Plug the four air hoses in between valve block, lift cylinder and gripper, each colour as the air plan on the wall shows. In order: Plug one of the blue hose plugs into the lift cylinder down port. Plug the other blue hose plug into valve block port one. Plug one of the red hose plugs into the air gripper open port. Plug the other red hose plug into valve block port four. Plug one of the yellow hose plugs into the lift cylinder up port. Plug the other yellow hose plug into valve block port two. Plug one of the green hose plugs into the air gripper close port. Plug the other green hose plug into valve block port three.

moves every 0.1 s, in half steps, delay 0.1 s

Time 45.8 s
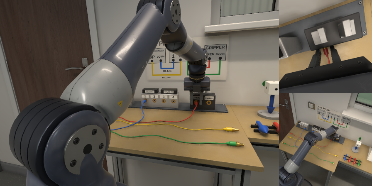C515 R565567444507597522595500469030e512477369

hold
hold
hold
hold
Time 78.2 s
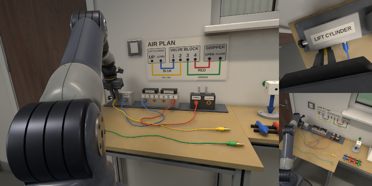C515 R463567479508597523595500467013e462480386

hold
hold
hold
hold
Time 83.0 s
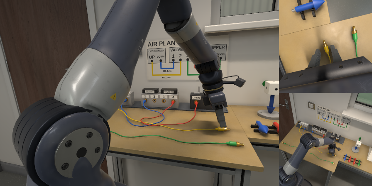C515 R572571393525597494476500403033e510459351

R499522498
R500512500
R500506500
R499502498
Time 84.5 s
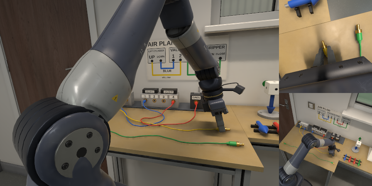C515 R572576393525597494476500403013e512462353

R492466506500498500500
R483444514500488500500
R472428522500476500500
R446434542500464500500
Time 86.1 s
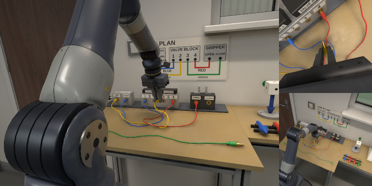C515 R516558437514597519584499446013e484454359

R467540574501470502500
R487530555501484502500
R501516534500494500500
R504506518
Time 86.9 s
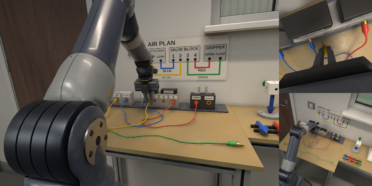C515 R508567455508597522594500467013e484465372

hold
R502498496
R504498495
hold
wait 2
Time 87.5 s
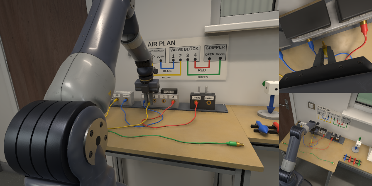C515 R509567454508597522594500467013e484465372

R503498500
R507498499
R510498500
R510498500
R510498500
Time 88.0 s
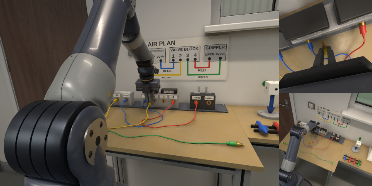C515 R510567455508597522594500467013e485465372

R513498500500498500500
R511498501
R508496504
R506496505
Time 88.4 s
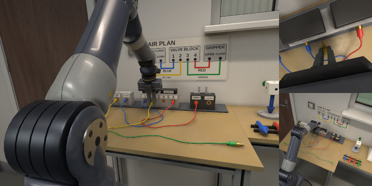C515 R512567455508597522595500468013e486466373

R506498508
R505498509
R503498508
R503498508
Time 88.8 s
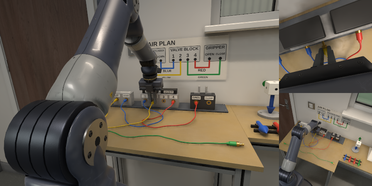C515 R514567457508597522595500468013e487468374

R505498509
R506498511
R505498514
R505498514
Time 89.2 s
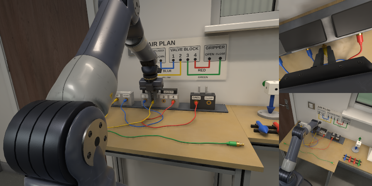C515 R514567459507597521595500468013e487469375

R507498515
R506498518504500499500
R508498519
R508498517
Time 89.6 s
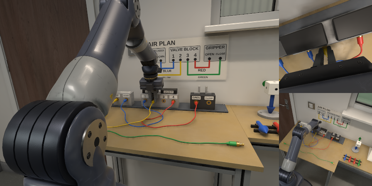C515 R515567460507598520595500468013e488471376

R506498511
R503498508
R502498503
R502498499
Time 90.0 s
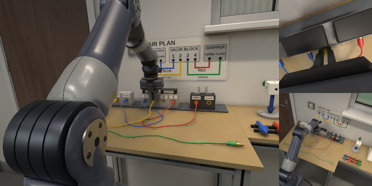C515 R515567461507598521595500468013e488471377

R499498496
R499498493
hold
hold
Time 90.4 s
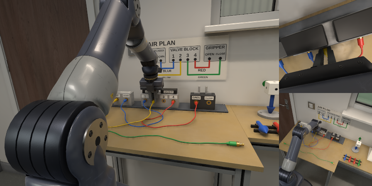C515 R515567461508597523595500468013e488470376

hold
R500498497500500500500
hold
hold
hold
R500498497
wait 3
R500498497500500500517
hold
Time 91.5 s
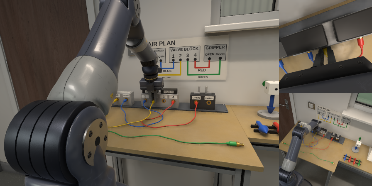C515 R515567461508597523595500468013e488470376

hold
hold
hold
hold
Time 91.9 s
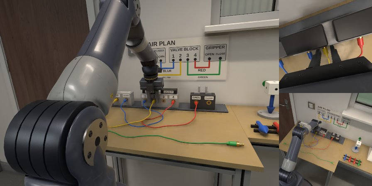C515 R515567461508597523595500468030e488470376

R500484490
R501468482500502500500
R507448467500510500500
R518440451500518500500
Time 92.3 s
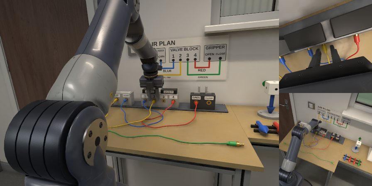C515 R515562458508597522594500466030e487467374

R536456429500528500500
R552482414500536500500
R560496408500542500500
R563498405500546500500
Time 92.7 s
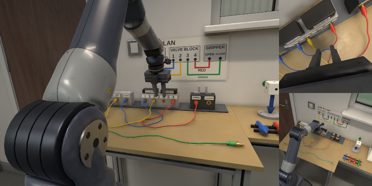C515 R524555442513597520584500446030e488458363

R563498405500548500500
R563498402500552500503
R563500402500556500500
R562500404499556498500
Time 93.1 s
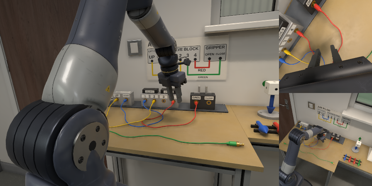C515 R537555421520597515558501418033e490451352

R564500400499558498500
R564498400499556498500
R564498397499556498500
R566500396499556498500
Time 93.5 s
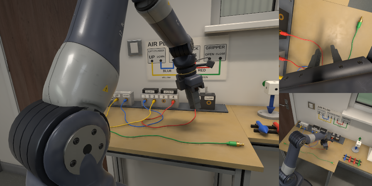C515 R551555399525597505518500402033e494448344

R564508397499552498500
R561520402499544498500
R553536415500536500500
R543546431500528500500
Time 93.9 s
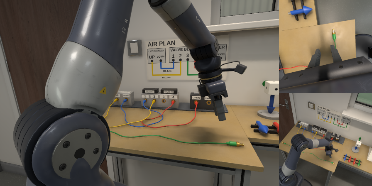C515 R564558377525597495481500402033e499447337

R528540455499518498500
R513528475499508498500
R504514489
R502504496
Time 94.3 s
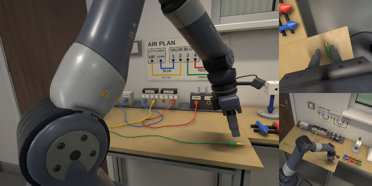C515 R570566368524597492469500405033e506450337

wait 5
R498498501
hold
R497500500
hold
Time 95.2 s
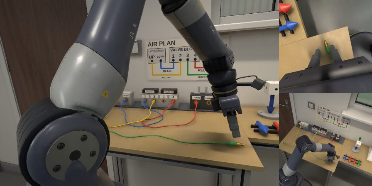C515 R570566368525597492469500405033e506450337

hold
R499506498
R499518498
R499532496
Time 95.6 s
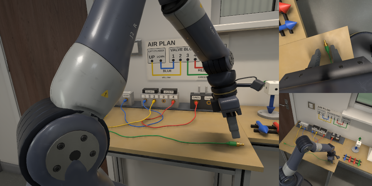C515 R569567368525597492470500405033e506451337

R499538496
R499532498
R500524500
R499514498
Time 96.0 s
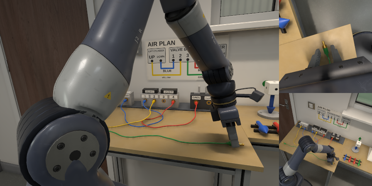C515 R569575368524597492469500405033e510454340

R499506498
hold
R500500500500500500467
hold
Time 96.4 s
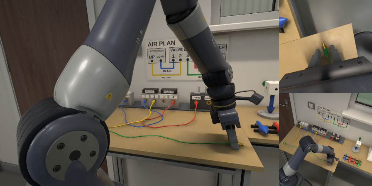C515 R569576368525597492470500405033e511454341

hold
hold
hold
hold
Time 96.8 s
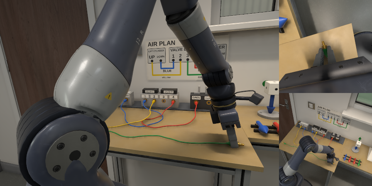C515 R569576368524597492470500405013e511455341

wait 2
R500488503
R499470508500496500500
R500448520500484500500
R500434533500470500500
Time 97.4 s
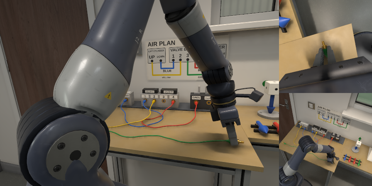C515 R569573369525597492471500404013e509453340

R502438552500458500500
R502454567501448502500
R502474574501444502500
R502488574500446500500
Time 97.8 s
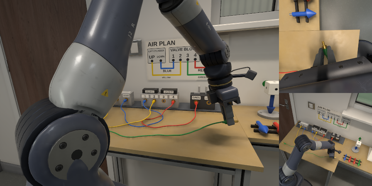C515 R570561380525597500501500400013e504450339

R501494573500446500500
R500496571500444500500
R500494568500444500500
R498496570501444502500
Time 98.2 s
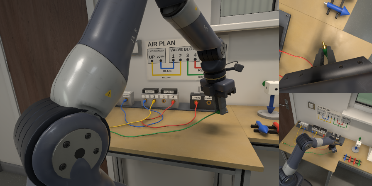C515 R570559396523597510542500409013e506453344

R498498570501446502500
R500500571500446500500
R501506576500444500500
R503516579500446500500
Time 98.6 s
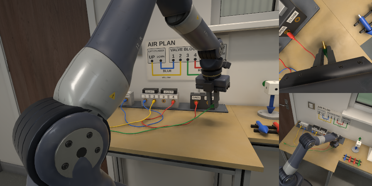C515 R570559412516597518575500434013e509459351

R505530575500454500500
R504536568500460500500
R505528552500476500500
R507514532
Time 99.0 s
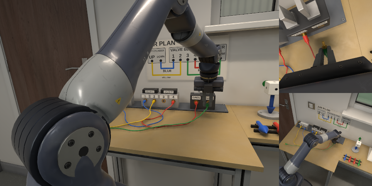C515 R571565429508597521594500466013e515470361

R504504515
R500498503502500499500
R499498498
hold
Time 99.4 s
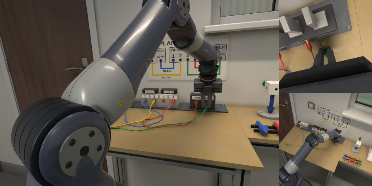C515 R572567434507597522595500469013e516474364

hold
R504498499
R507498499
R510498500
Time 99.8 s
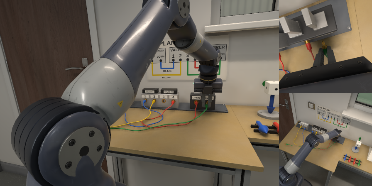C515 R573567434507597522595500469013e516474364

R510498500
R510498500
R508498501500498500500
R508498504
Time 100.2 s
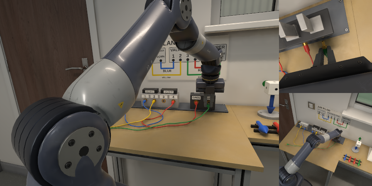C515 R575567434507597522595500469013e518476364

R506498505
R505498506
R503496508
R502498509
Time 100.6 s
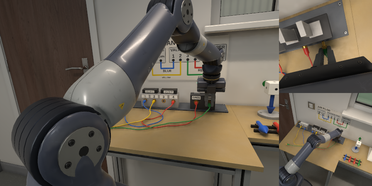C515 R577567436507597522595500469013e519478365

R502498509
R502498509
R501498512500500500500
R503498513
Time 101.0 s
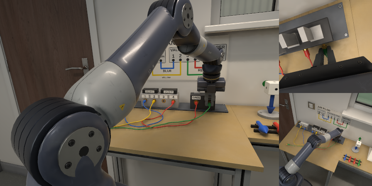C515 R578567437507597521595500469013e519480366

R504498515
R504498515
R504498518
R505498519
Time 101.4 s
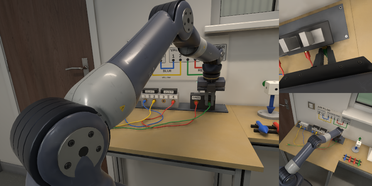C515 R578567438506598520595500469013e520483368

R506498521
R503498513
R500498510
R499498506
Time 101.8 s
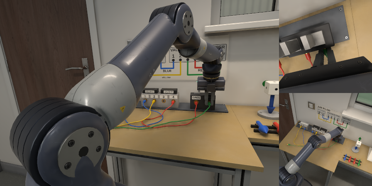C515 R578567439506598520595500469013e520484368

R498498501
R499498498
R496498495
hold
